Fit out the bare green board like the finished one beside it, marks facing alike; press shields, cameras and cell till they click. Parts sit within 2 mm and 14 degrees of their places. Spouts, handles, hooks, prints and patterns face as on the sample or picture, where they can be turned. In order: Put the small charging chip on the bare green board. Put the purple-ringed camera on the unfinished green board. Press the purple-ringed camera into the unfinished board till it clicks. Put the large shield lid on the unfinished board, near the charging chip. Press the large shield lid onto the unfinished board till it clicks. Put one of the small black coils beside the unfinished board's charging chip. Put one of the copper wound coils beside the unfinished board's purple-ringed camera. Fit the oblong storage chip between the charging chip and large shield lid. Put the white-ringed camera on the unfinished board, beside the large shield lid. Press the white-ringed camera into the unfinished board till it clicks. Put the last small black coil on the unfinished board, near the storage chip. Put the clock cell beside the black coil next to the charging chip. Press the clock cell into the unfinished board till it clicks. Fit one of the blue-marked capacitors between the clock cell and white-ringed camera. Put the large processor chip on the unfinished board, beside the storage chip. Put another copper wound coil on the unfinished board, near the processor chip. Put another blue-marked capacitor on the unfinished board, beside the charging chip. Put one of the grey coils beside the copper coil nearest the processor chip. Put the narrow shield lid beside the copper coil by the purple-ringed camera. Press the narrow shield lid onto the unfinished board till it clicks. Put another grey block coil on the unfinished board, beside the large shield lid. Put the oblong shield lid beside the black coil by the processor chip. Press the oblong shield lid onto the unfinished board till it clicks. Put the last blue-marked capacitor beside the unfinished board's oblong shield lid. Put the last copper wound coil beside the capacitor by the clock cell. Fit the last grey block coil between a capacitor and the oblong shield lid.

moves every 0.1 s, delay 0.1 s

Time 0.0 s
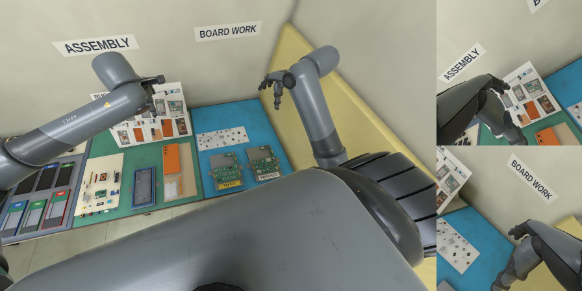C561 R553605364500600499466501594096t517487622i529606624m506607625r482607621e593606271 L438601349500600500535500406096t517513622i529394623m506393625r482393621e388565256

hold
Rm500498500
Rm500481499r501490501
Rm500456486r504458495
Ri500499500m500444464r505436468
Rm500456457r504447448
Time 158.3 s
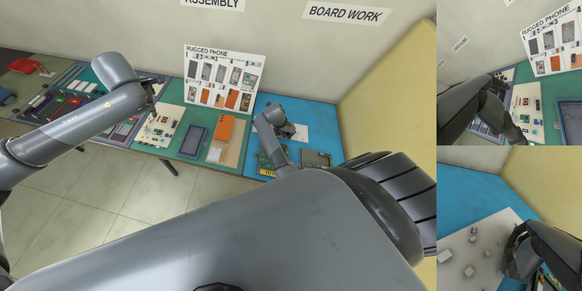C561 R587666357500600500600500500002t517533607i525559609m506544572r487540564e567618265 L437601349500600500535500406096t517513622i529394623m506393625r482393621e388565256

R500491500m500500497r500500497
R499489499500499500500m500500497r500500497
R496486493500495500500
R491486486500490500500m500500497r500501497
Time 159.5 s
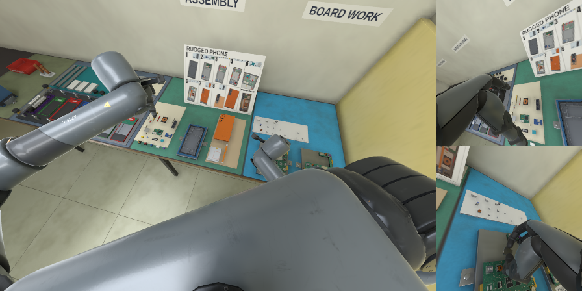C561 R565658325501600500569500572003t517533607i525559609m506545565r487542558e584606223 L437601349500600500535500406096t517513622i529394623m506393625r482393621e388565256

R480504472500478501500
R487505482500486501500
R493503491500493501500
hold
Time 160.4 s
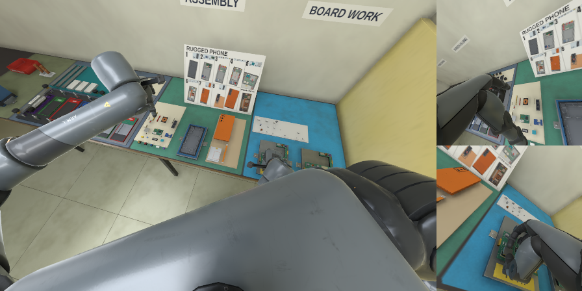C561 R556659310499600500540500592003t517533607i525559609m506545565r487542558e593593211 L437601349500600500535500406096t517513622i529394623m506393625r482393621e388565256

R500506500
R500506500
R500506500
R500504500
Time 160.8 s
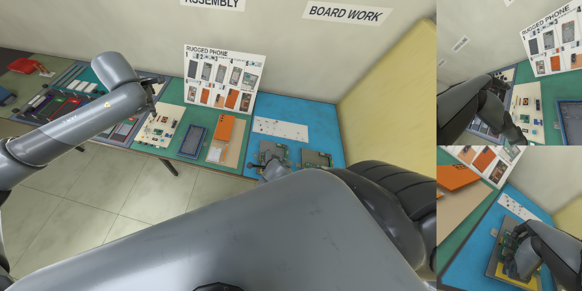C561 R556662310500600500540500591003t517533607i525559609m506545565r487542558e592593211 L437601349500600500535500406096t517513622i529394623m506393625r482393621e388565256

R500502500
R500502500t501503499i500497499
Rt500501500i500499500
Rt500499500i500501500
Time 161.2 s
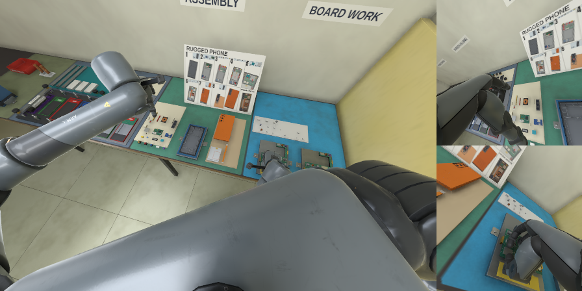C561 R556663311500600500540500591003t517533607i525559609m506545565r487542558e592594212 L437601349500600500535500406096t517513622i529394623m506393625r482393621e388565256

Rt500498500i500502500
Rt500497500
Rt500498500i500502500
Rm500499503r500499502
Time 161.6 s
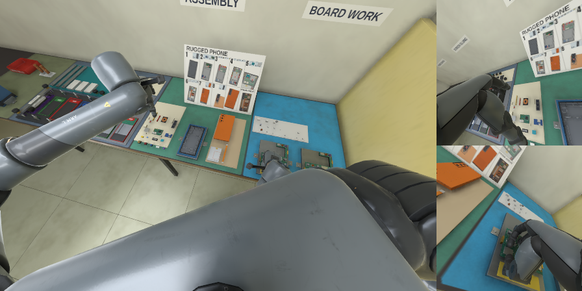C561 R556663310499600500540500591006t517531607i525561609m506545565r487542558e592594212 L437601349500600500535500406096t517513622i529394623m506393625r482393621e388565256

Ri500501500m500500506r500499505
Rm500499507r500499505
Rm500500506r500499506
Rm500500504r500499505
Rm500500503
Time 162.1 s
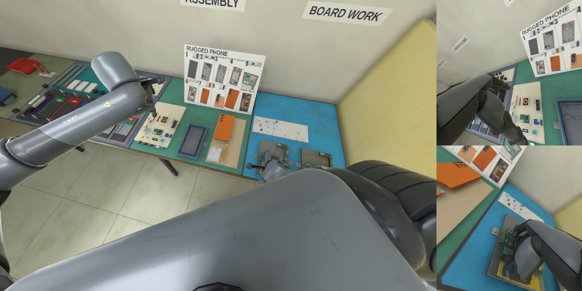C561 R556663310499600500540500591006t517530607i525562609m506544572r487541563e592594212 L437601349500600500535500406096t517513622i529394623m506393625r482393621e388565256

R500497500
R500494500t501503500i500497500
R500495500t500505500i499495500
hold
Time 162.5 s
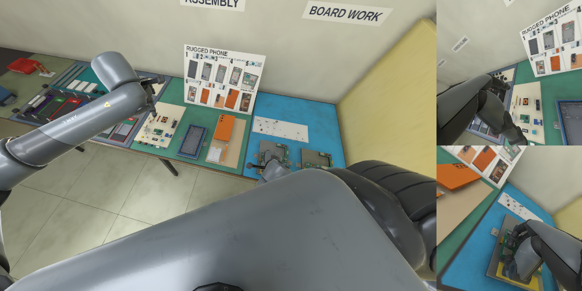C561 R556662310499600500540500591006t517531607i525562609m506544575r487540566e592594211 L437601349500600500535500406096t517513622i529394623m506393625r482393621e388565256

Ri500495500
Rt500502501i499495500
Rt500502501i499495500
Rt500503500i499495500
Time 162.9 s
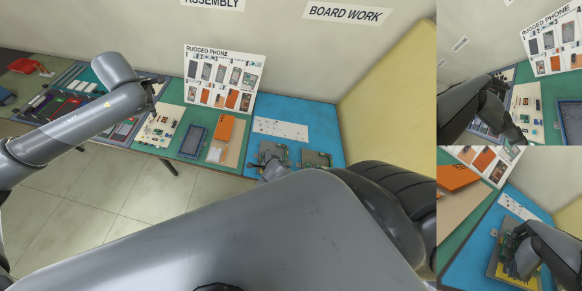C561 R556661310499600500540500591000t517535607i525555609m506544575r487540566e592593211 L437601349500600500535500406096t517513622i529394623m506393625r482393621e388565256

Rt501504500
Rt500505500
R500502500
R500503500t500501499i500498499
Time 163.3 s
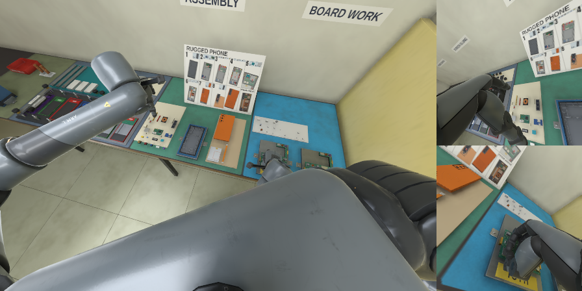C561 R556661311499600500540500591000t517538608i524551609m506544575r487540566e592593211 L437601349500600500535500406096t517513622i529394623m506393625r482393621e388565256

R500504500t501502498i500497498m500500498r500501498
R500505500t501504498i500495497m500500497r500500497
R500506500t501504498
R500507500m500500497r500500497
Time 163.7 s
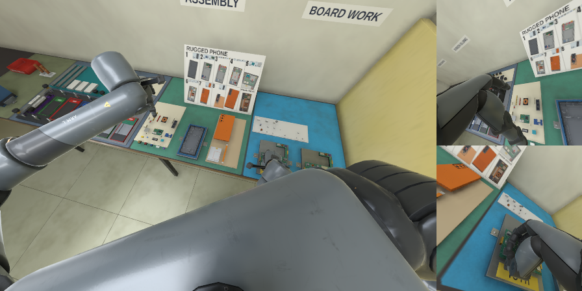C561 R556662311500600500540500591000t517539607i524550608m506544573r487540565e592594212 L437601349500600500535500406096t517513622i529394623m506393625r482393621e388565257

R500508499m500500497r500500497
R500509499m500500497
Rm500500497r500500497
hold
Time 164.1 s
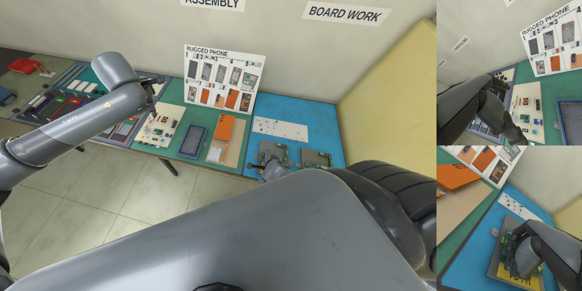C561 R556663311499600501540499591000t516540606i524549607m506544569r487540561e591594212 L437601349500600500535500406096t517513622i529394623m506393625r482393621e388566257

Rm500500497r500501497
hold
R500508499499500499500
R500506499m500501498r500501499
R500504499500501498500e501501502
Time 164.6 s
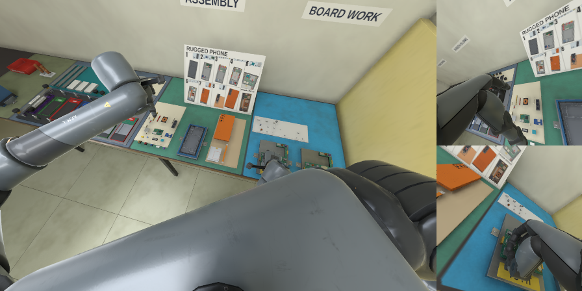C561 R556663311500600501540499591000t516540606i524549607m506544566r487541558e591594212 L437601349500600500535500406096t517513622i529394623m506393625r482393621e388566257

R500501499r500501499e501500502
R500500500
R500498500
R500496500
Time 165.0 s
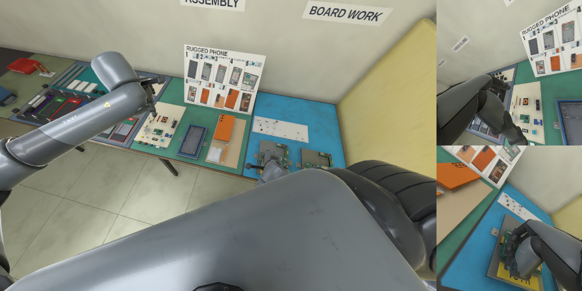C561 R556663311501600501541498591000t516540606i524549608m506545564r487542557e592594212 L437601349500600500535500406096t517513622i529394623m506393625r482393621e388565256

R500493499
R501492501
R501492507500503500500t501501499i500500499m500500502r500500502
R502493515500507500500t501496500i501506500m500499507r500498506
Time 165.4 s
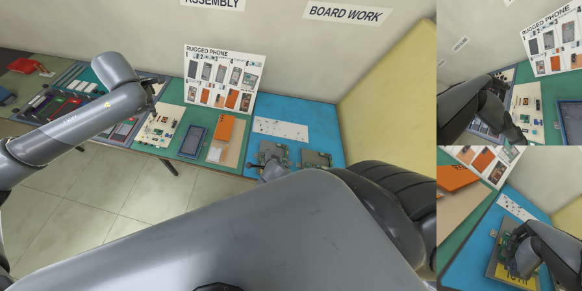C561 R556660311501600501541498591000t517540607i524549608m506545564r487542557e592594212 L437601349500600500535500406096t517513622i529394623m506393625r482393621e388565256

R503496527500512500500t501493501i501510501m500499508r500498507
R504500538500517501500i501509501m500499508r500498507
R504501546500521501500m500500505r500500505
R505501551500523500500e469536553
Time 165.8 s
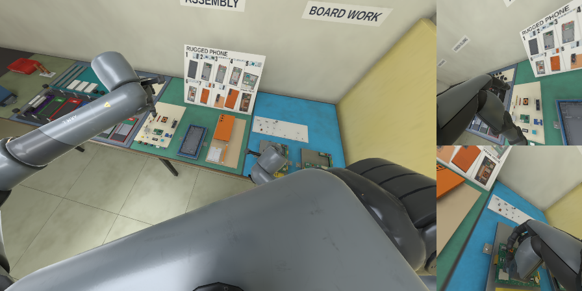C561 R557658322501600501557499582000t517534607i525558609m506543572r487540564e585604220 L437601349500600500535500406096t517513622i529394623m506393625r482393621e388565256

R505501553500523500500e470530560
R504501551500523500500e477520563
R503501551500523500500e483511566
R504501552500523500500e480505566
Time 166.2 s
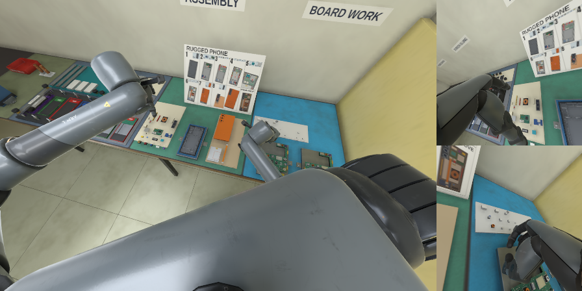C561 R559658345501600501582499558003t517533608i525560609m506544575r487540567e572617245 L437601349500600500535500406096t517513622i529394623m506393625r482393621e388565256

R505502549500522500500
R503504543500519500500
R502504532500514500500
R502504519501508500500
